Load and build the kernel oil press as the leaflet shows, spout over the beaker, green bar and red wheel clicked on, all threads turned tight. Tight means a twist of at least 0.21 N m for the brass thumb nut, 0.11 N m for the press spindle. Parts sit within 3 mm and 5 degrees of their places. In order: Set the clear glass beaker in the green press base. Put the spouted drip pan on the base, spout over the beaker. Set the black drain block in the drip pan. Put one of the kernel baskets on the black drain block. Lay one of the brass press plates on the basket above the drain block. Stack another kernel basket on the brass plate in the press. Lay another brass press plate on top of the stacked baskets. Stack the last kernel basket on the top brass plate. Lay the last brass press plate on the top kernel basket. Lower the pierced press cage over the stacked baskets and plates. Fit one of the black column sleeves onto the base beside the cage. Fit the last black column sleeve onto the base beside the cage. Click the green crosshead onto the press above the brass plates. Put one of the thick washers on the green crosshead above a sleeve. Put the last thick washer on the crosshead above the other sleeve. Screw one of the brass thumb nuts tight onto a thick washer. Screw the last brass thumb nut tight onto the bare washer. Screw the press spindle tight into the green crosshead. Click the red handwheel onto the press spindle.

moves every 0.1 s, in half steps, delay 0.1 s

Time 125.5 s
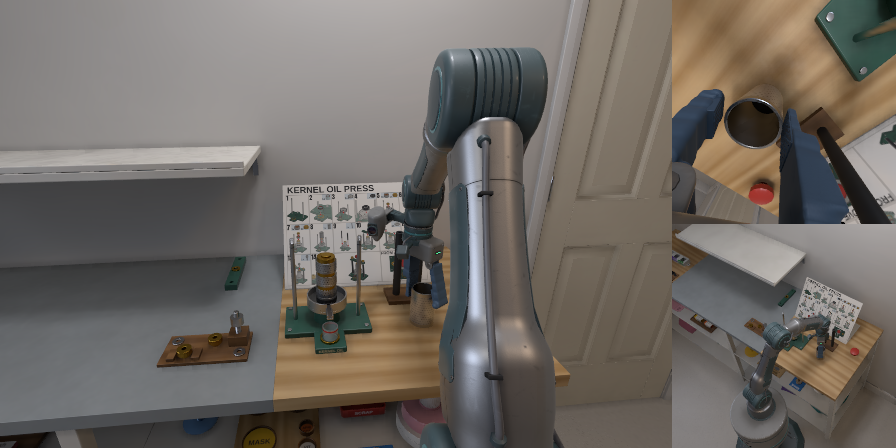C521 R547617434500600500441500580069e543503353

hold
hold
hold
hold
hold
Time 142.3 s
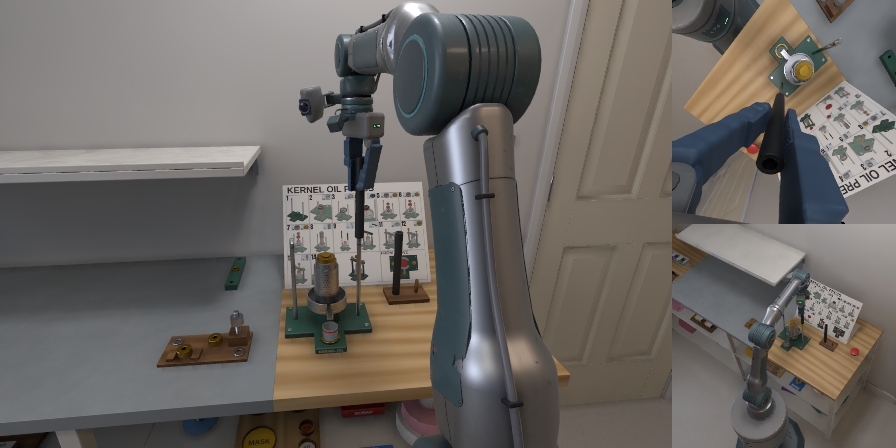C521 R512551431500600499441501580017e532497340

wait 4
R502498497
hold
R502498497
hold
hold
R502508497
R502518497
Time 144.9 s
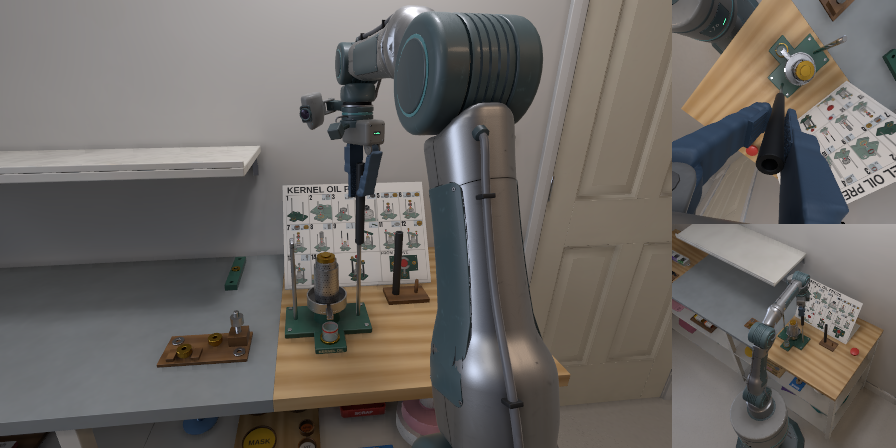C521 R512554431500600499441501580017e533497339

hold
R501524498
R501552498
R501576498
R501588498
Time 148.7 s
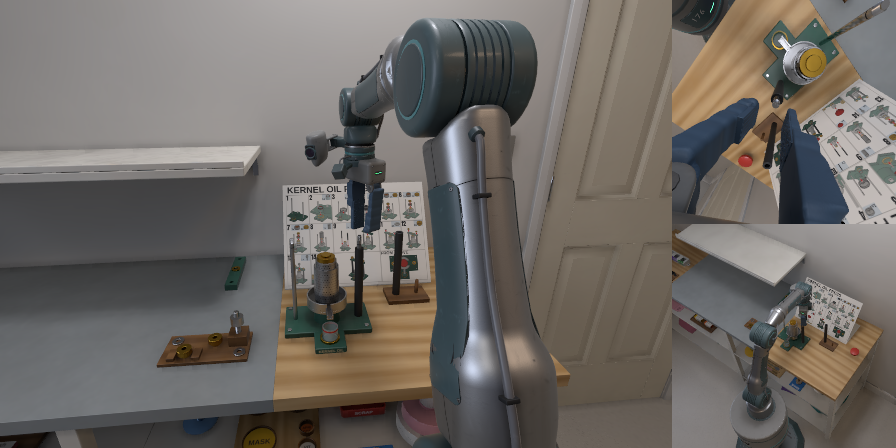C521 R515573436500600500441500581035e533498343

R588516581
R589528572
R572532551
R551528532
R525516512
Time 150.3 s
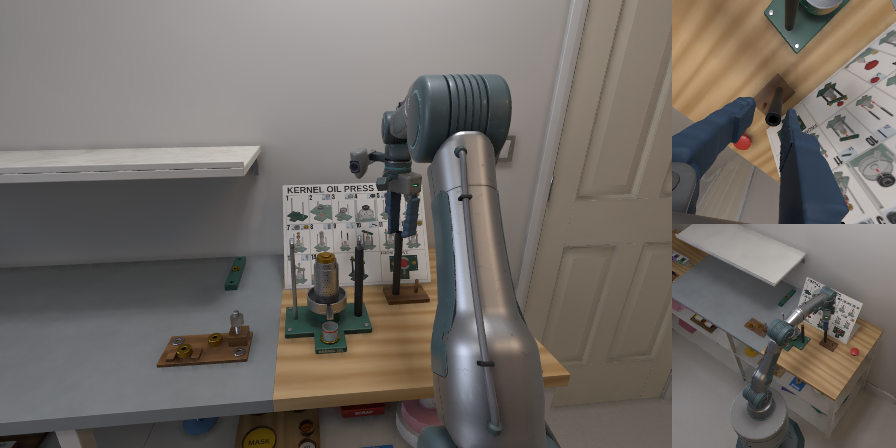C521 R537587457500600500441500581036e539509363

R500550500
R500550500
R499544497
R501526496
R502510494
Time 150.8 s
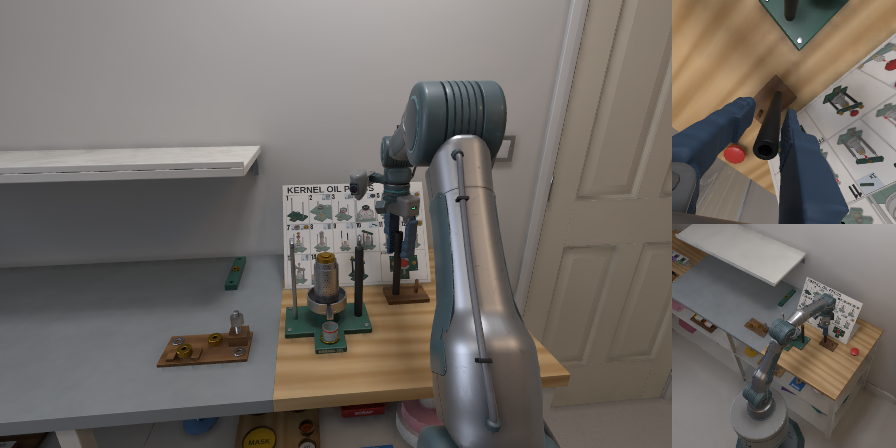C521 R537600457500600499441501581036e539510365

hold
R501498496502500501473
hold
hold
hold
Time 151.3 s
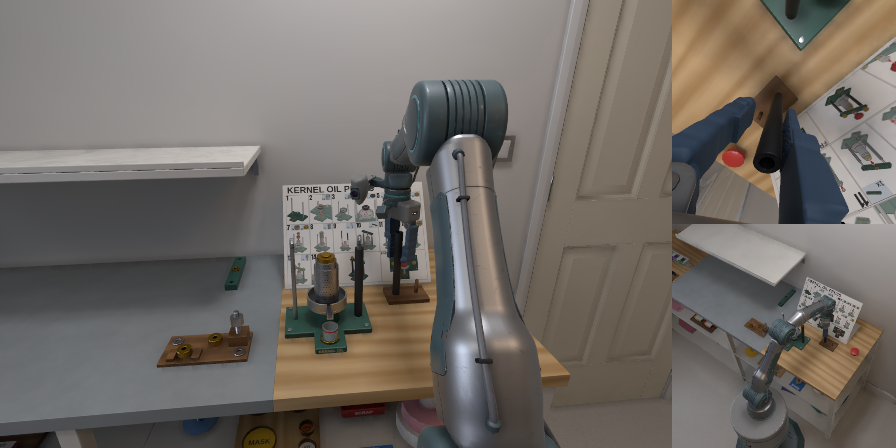C521 R538602456500600500441500581036e539510365

hold
hold
hold
hold
R501474498
R500450497
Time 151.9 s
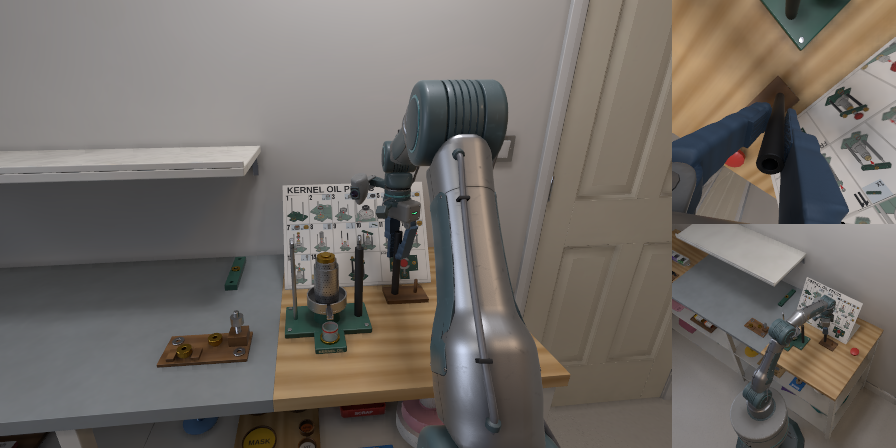C521 R538602456500600500441500581017e539510365

R501430496
R500426497
R500432497
R500448497
R500472497
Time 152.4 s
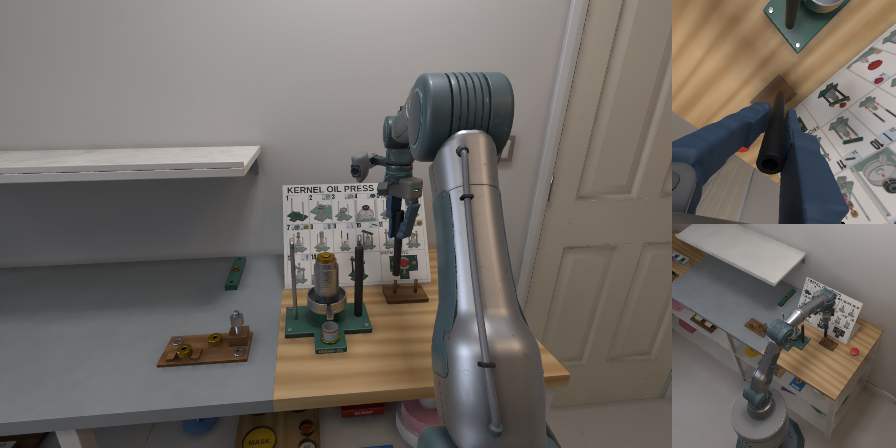C521 R538586456500600500441499581017e539508362

R500488497
hold
hold
R481482488500486500500
R460466480500472500500
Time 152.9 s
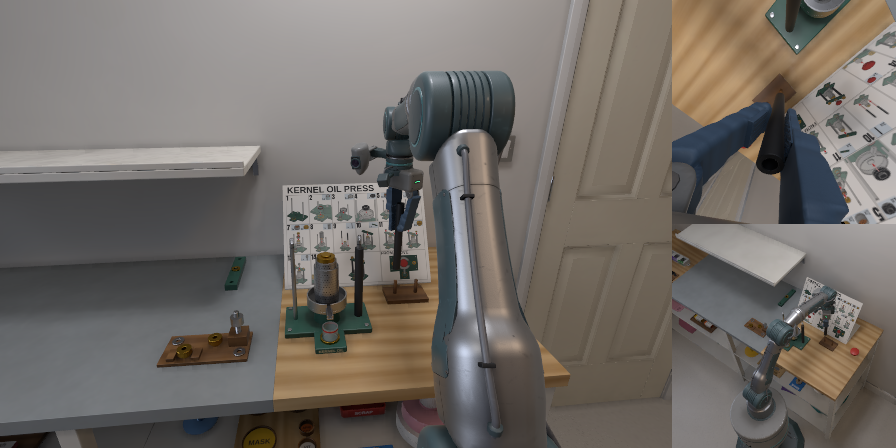C521 R538583456500600500440500580017e539508361

R437448469501454498500
R427442464499440499500
R423438465499430499500
R426440467498426501500
R428440468498424501500
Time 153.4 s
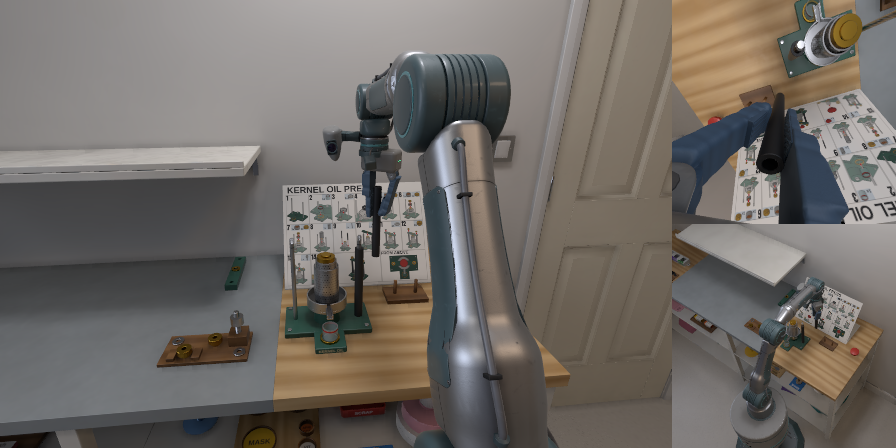C521 R520569449501600501409500541017e534504355

R429442468498422501500
R429444470498422500500
R428444470498422500500
R427446468500422500500
R425450465500422500500
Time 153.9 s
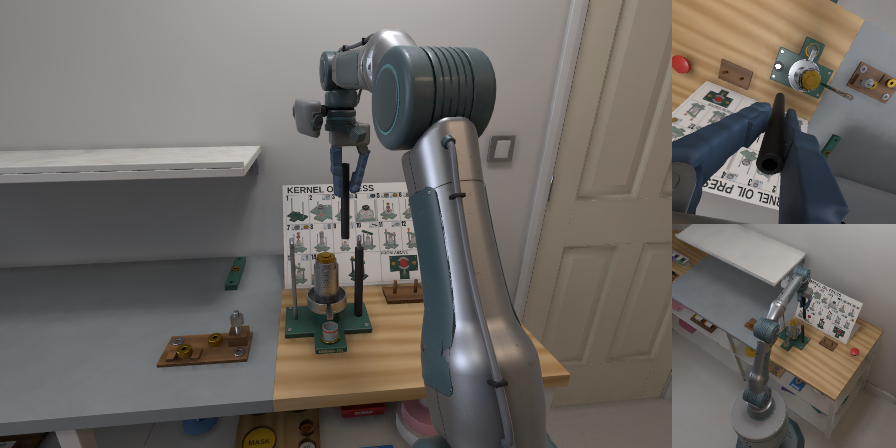C521 R502555441500600500404500472017e528502351

R422454461500422500500
R418460458497424501500
R417472452497430501500
R419486450500438500500
R433498455501452502500
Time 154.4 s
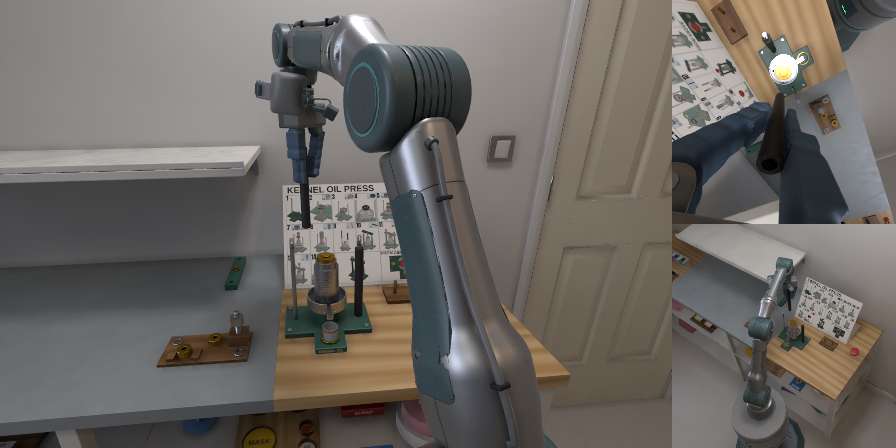C521 R480546431500600500442500418017e521502348

R453506465500468503500
R478506481498484501500
hold
hold
hold
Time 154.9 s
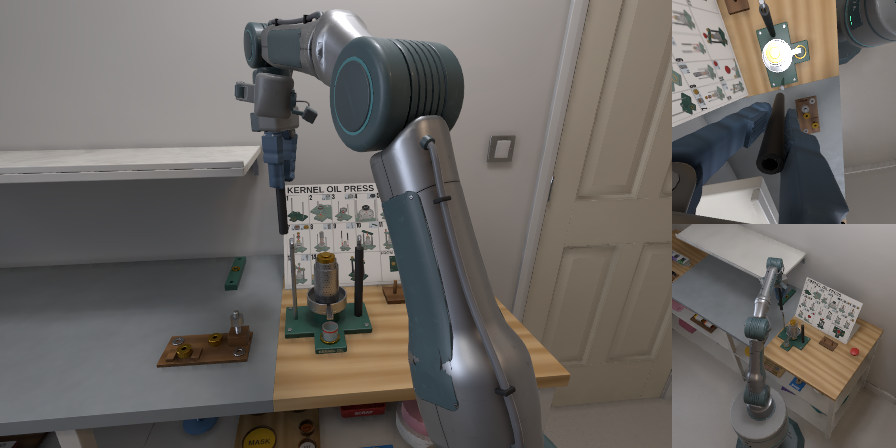C521 R471547425500600500460500408017e518501344

hold
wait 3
R513498494
R522500490
R524502489
R518504492
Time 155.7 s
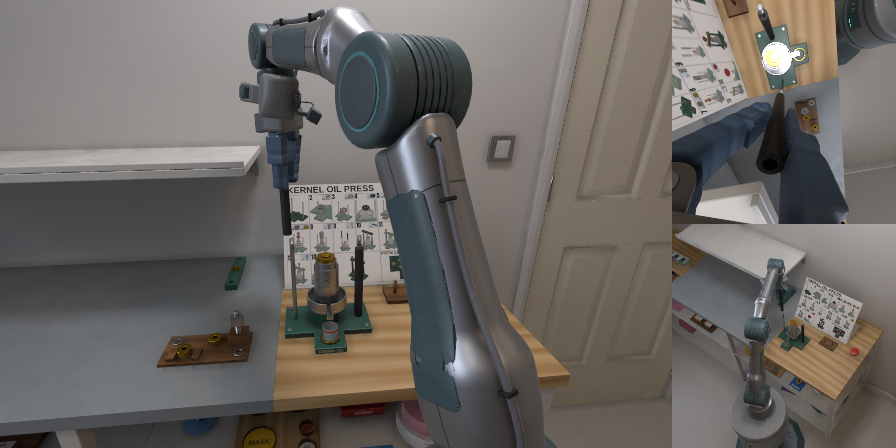C521 R474547424500600500460500408017e519501343

R511506495
R505506497
R501506497
R501508497
R501508497
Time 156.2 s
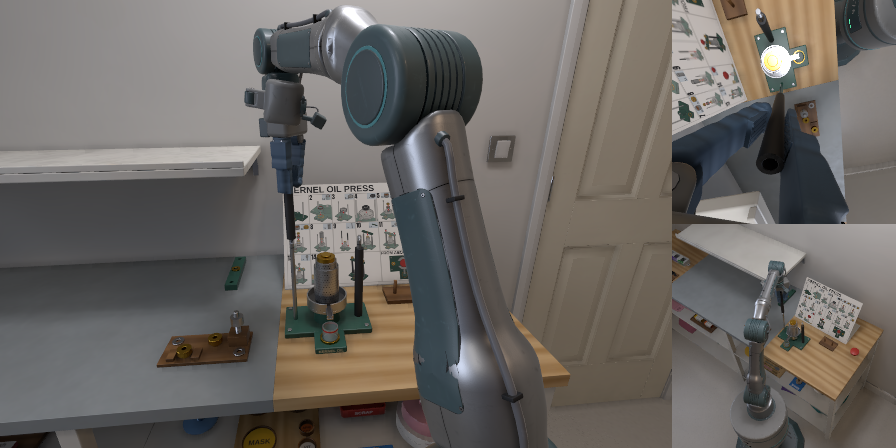C521 R475550423500600499460500408017e521500341

R504506498
R504502498
hold
R501498497
hold
hold
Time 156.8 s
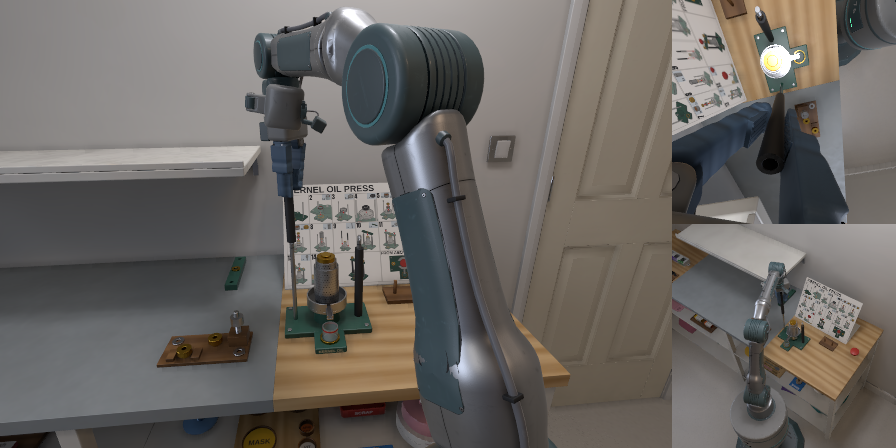C521 R475551423500600500460500408017e521499341

hold
R504508498
R504518498501500502500
hold
R501502497
R501498497
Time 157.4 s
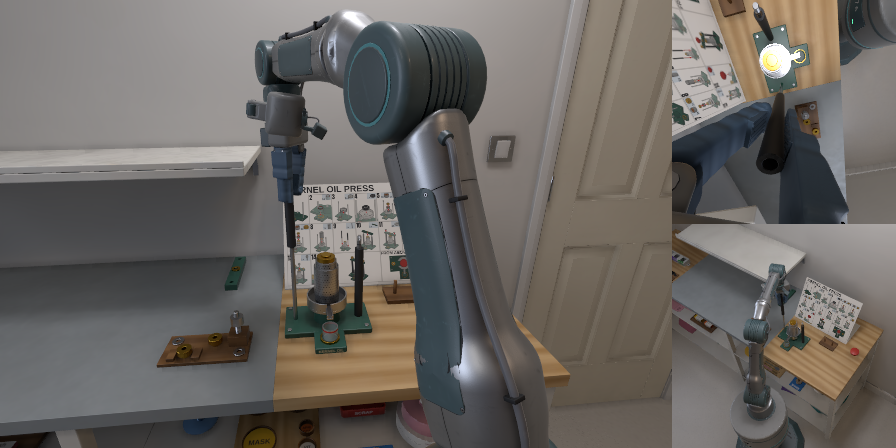C521 R476554423499600500460499408017e521499340

hold
hold
hold
R502522499
R502550499
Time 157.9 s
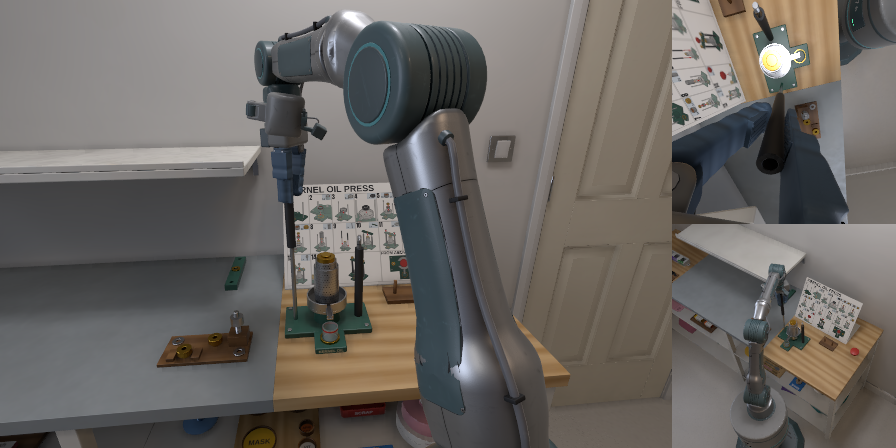C521 R475554423500600500460500408017e521499340

R502576499
R502588499
R500594500
R500596500
R498596501
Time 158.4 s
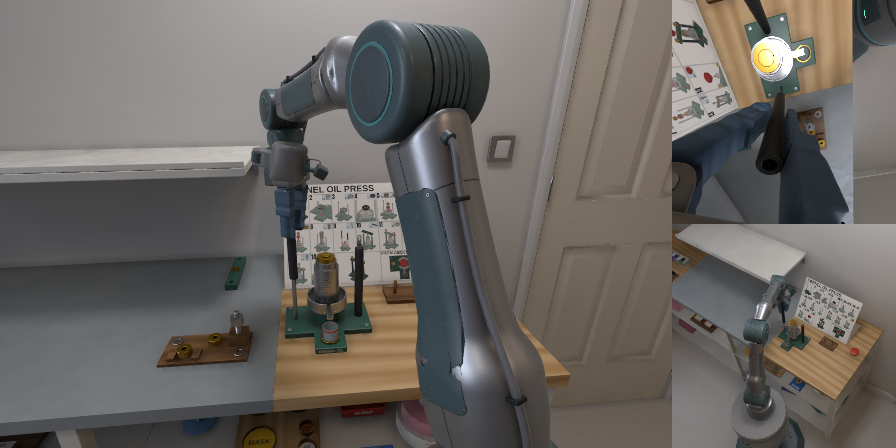C521 R476576423499600500460499408017e521499340

R498594501
R499586503
R499574503
R499552503
R498532501
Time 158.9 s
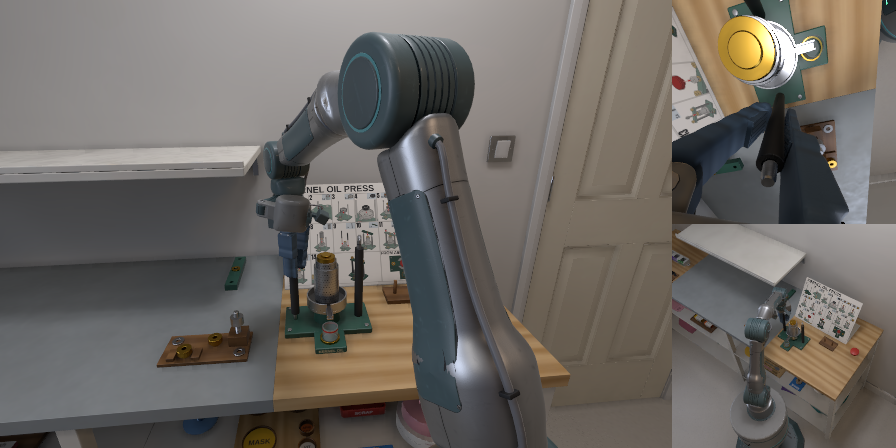C521 R476599423499600500460500409017e519501344

R498512501
hold
hold
R499500503499498498515
hold
R499498503
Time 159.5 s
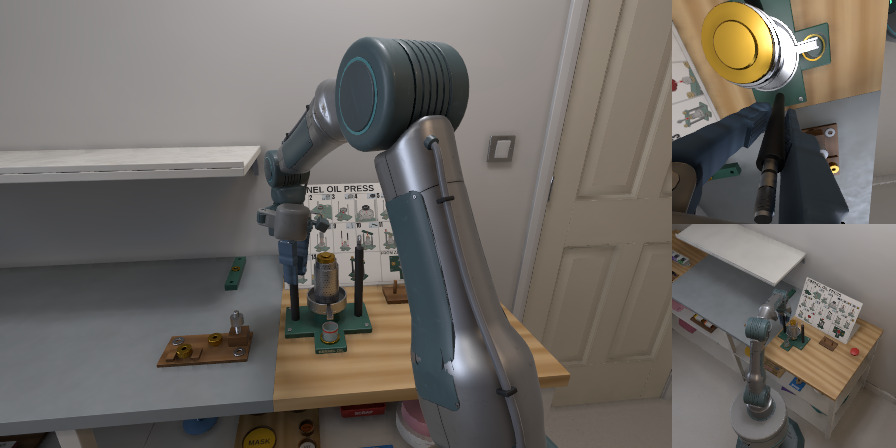C521 R476601423499600500460500408019e519502345

R499496503500500500500
R500496500
hold
R501496497
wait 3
R503470497
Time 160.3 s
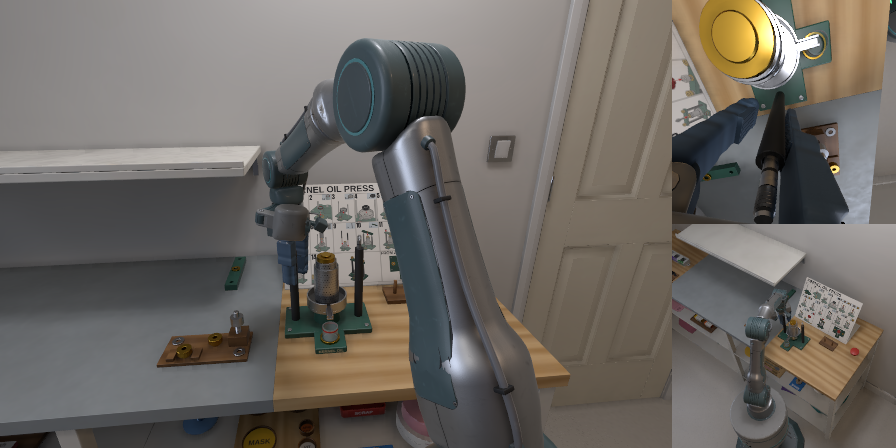C521 R475602423499600500460500408032e518502345

R503444497
R503414497
R504400498
R502396499
R502402495
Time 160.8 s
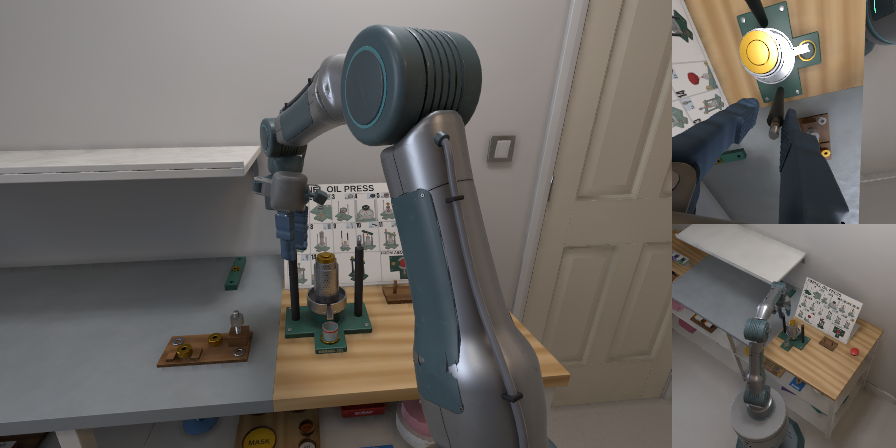C521 R475584423499600500460500408032e521500341

R502418481504488498500
R502438466506474499511
R493464450511466499500
R485492445511464499500
R468522458512460498500
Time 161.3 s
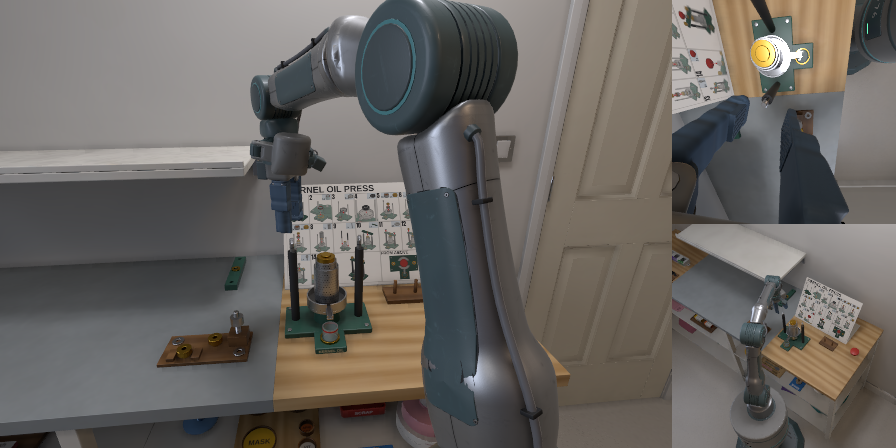C521 R474568415499600506478505403043e524496333

R453544484514454496500
R444558512517444494500
R440564530521438492500
R443564541524434489500
R445560547524432485500
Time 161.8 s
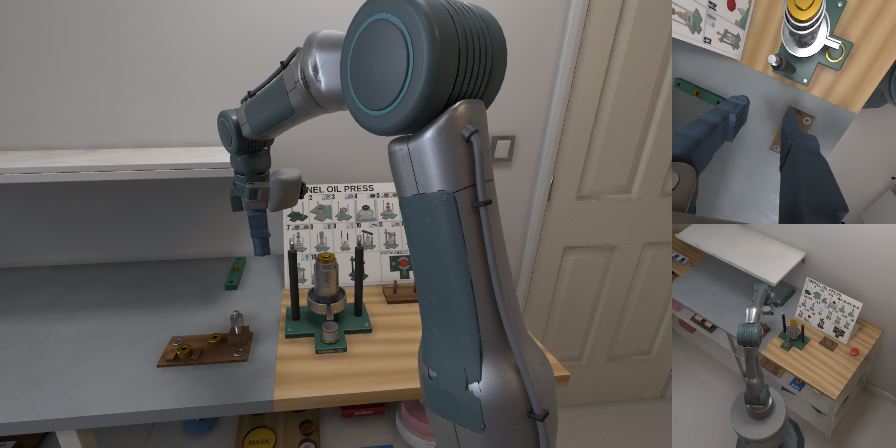C521 R461582416498598520526520406043e521496330

R447558552523432483500
R447556557524434482500
R452554561525434479500
R452552564526436476500
R454552568525438473500
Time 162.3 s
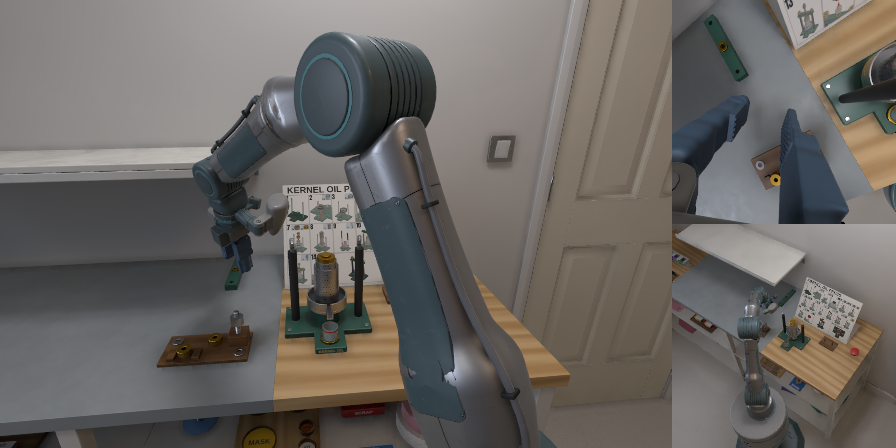C521 R447597430497592538578526443043e510502339

R454550571524440472500
R456548575524442470500
R459546582523446471500
R463544588519456475500
R465540596515468482500
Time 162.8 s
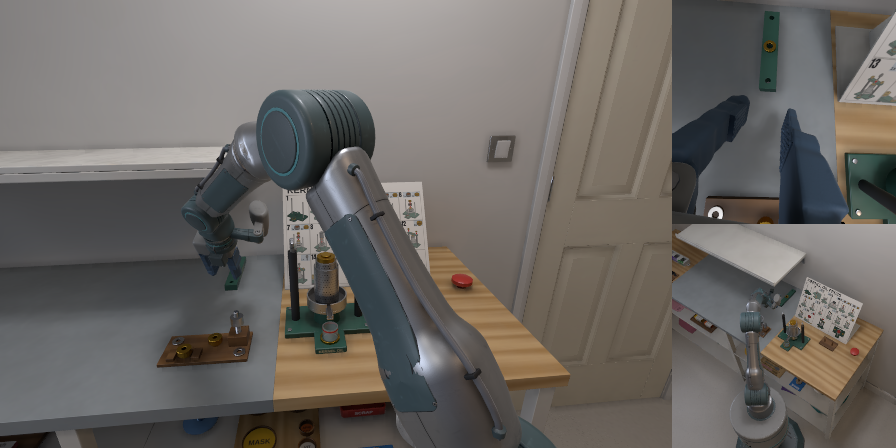C521 R435611450496584553600508494043e497513351

R472534608509482489500
R479530619505492494500
R489522622
R497512614502498502500
R503504592
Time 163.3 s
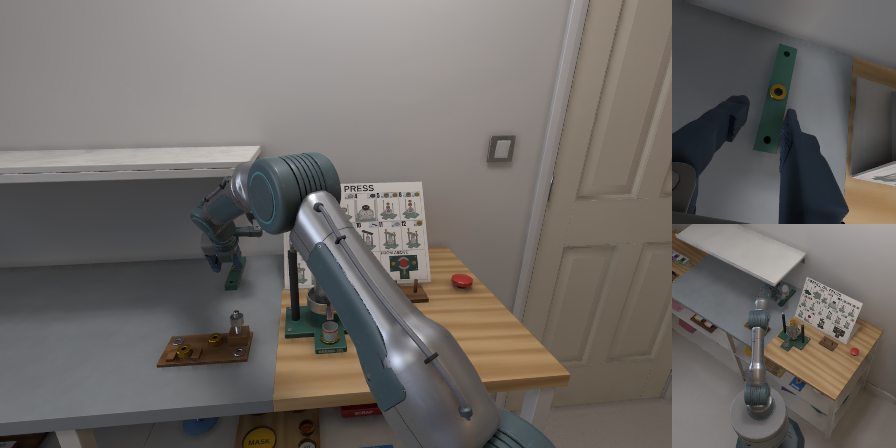C521 R428620478496583556600499507043e488533369

R508500569
R507496537
R507496513
R504494500502500500500
R502496498
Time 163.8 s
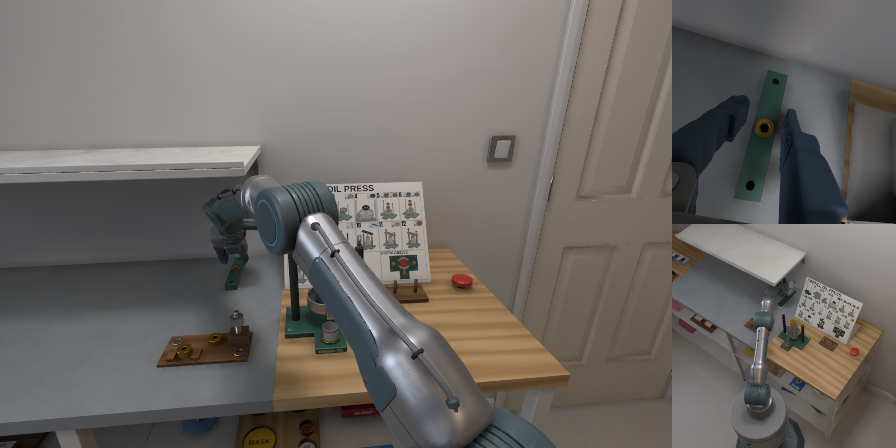C521 R428621490495582557600500508043e487545378

hold
hold
hold
R500508498502496500500
R498518500502494500500
R500528500500494500500
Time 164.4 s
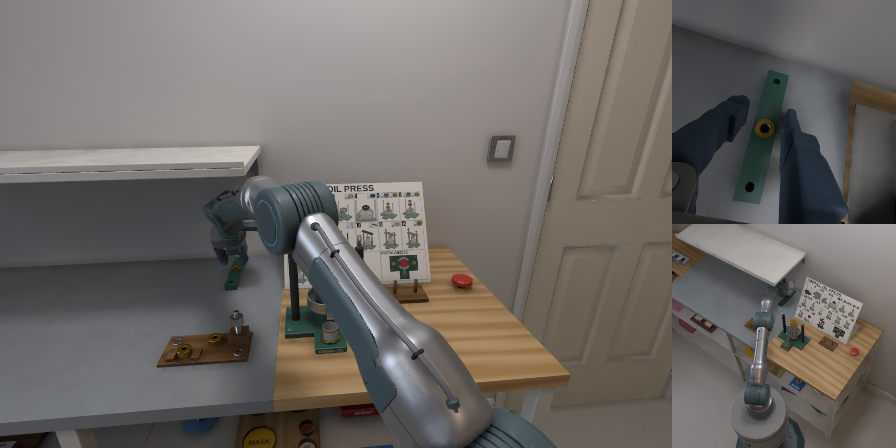C521 R428622490494582557600500510043e487545378

R502530498
R502524496
R498512498
R498504498
R498500498500500500477
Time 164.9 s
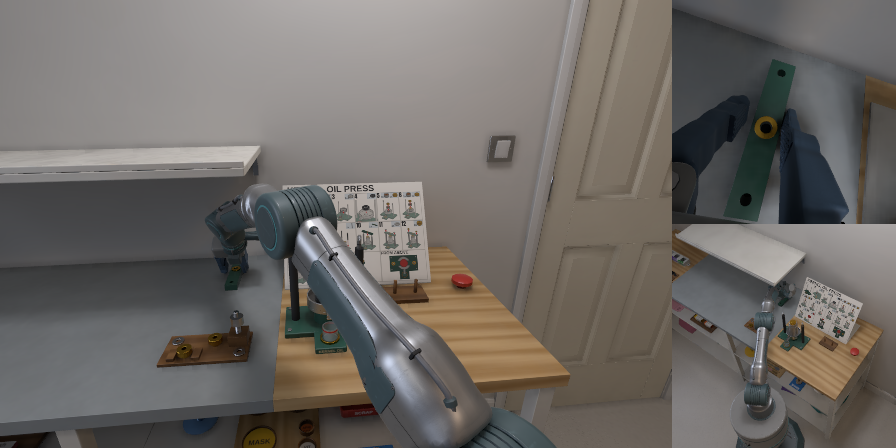C521 R427629491493582557599500512043e486548380

hold
hold
hold
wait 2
R502484496
R505474492
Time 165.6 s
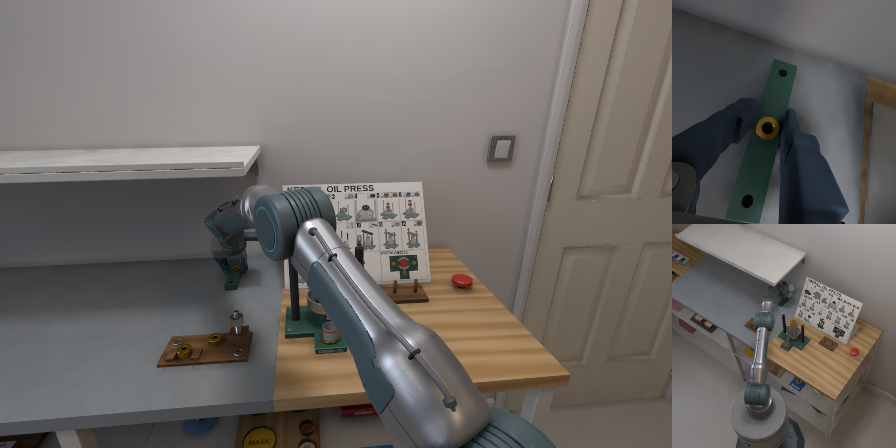C521 R427629491493582557599500512033e486548380

R509464475
R515462449
R522456414
R531456391500502502500
R535454379498504502500
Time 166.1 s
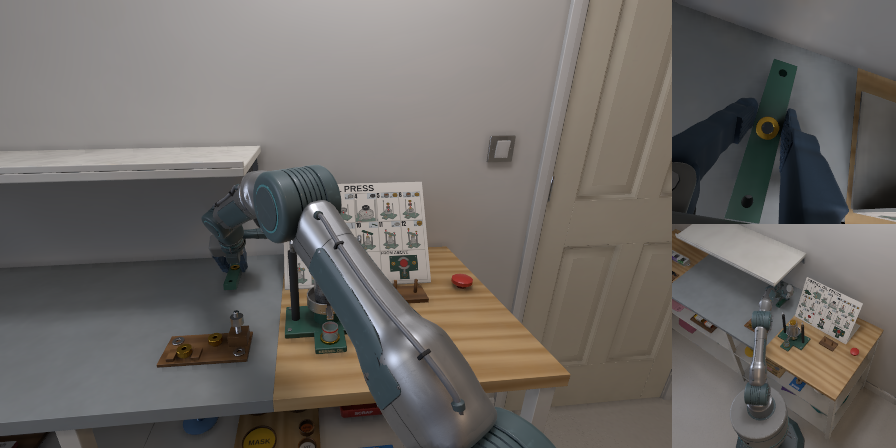C521 R430623481493582558599500512033e489536373

R538456377496508502500
R537458381492518503500
R538458383487528505500
R539458387486534505500
R542456386486538505500
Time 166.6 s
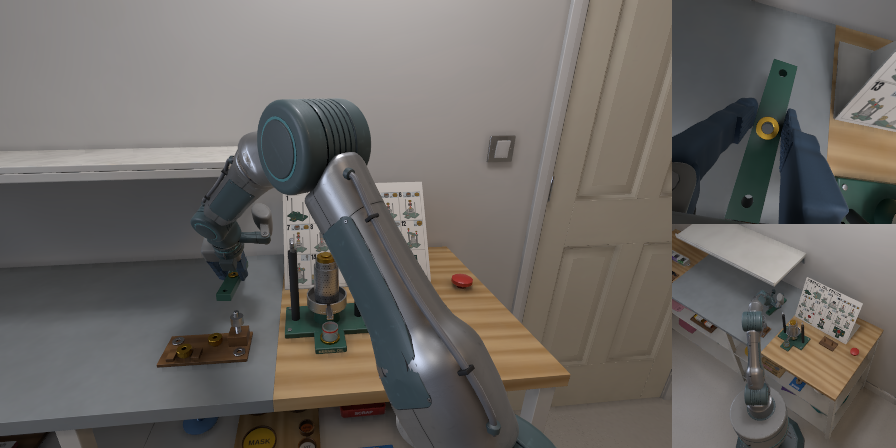C521 R439613450498584555600502500033e497513353

R543456386486542506500
R544456388486546505500
R545454390486548503500
R547452391488548502500
R552448396492550500500
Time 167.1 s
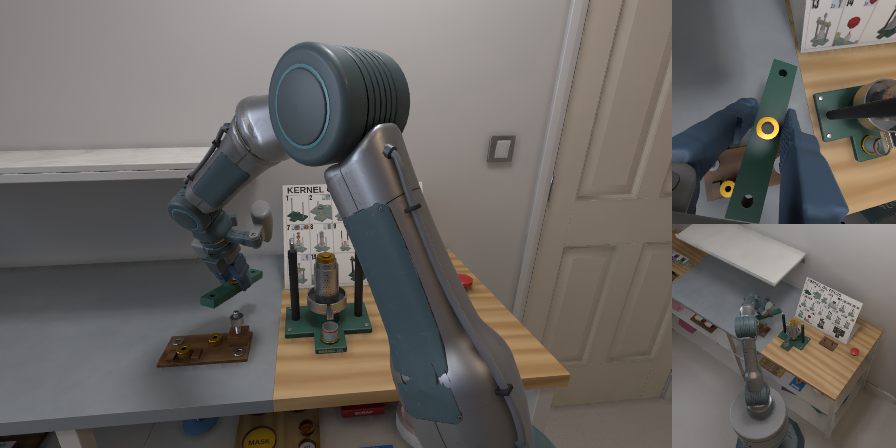C521 R450603422514589543593504463033e505503337

R556444400493550498500
R564438410494550496500
R572432422494550494500
R582426448496550493500
R588422478500548492500
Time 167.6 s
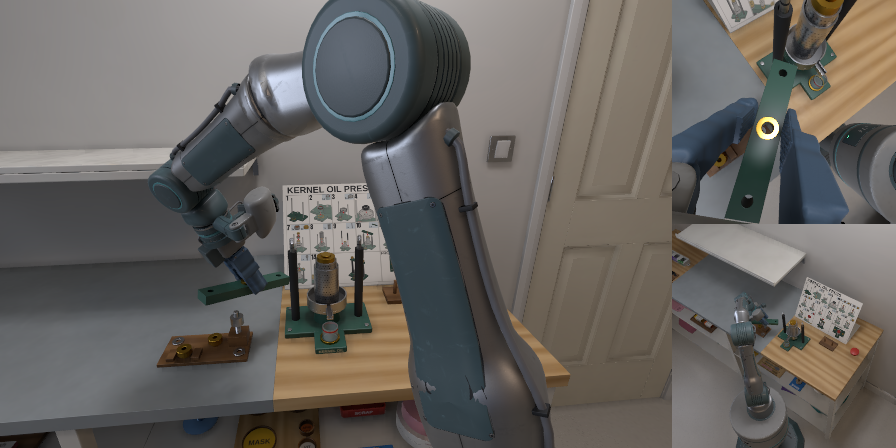C521 R465590398532590529568499427033e515496325

R591420514501548491500
R588422543503546490500
R583430563505542489500
R579436573506538487500
R569452574507532487500
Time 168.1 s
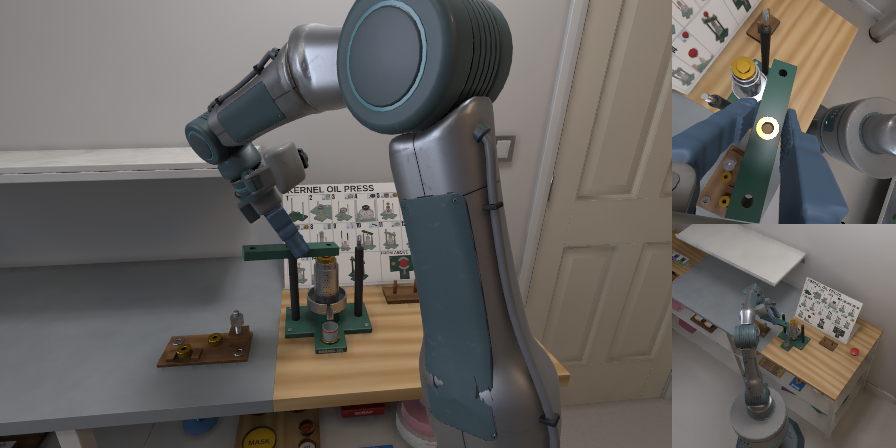C521 R487572403548587513533496406033e520495327

R559472569506526489500
R541498549505518493500
R523516527505512495500
R509514507
R502504500
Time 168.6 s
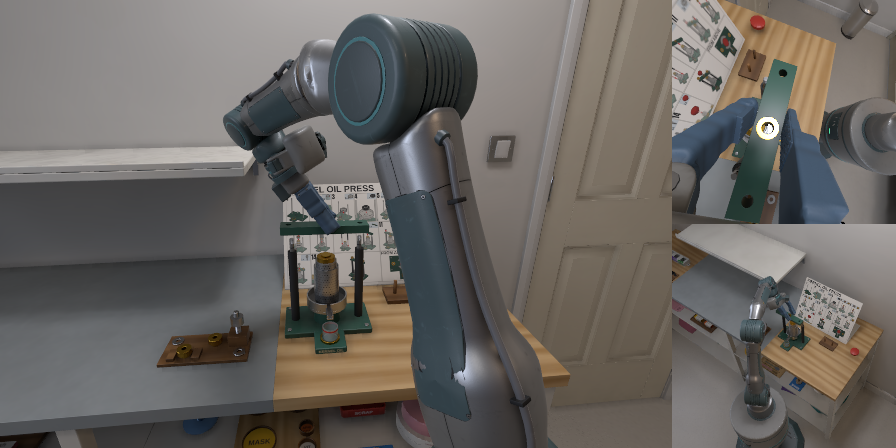C521 R500568418557582506512499401033e518499337

hold
hold
hold
hold
R501496510
